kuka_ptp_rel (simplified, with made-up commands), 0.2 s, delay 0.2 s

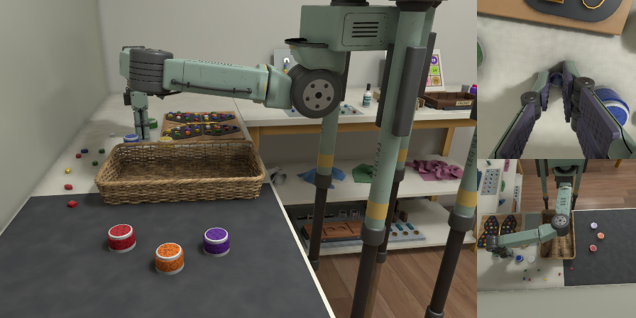R joints 6 97 95 82 82 86 89, 630 -431 23, 0 0 -100, -7 100 0, 14. Torso joints 610. Base. Camera 562 775 437, -19 -90 -40, -98 21 0

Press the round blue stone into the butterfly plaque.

PTP_REL {A1 -0.42, A2 1.58, A3 -1.50, A4 1.07, A5 -1.39, A6 1.49, A7 0.40}
GRIP(0.0)
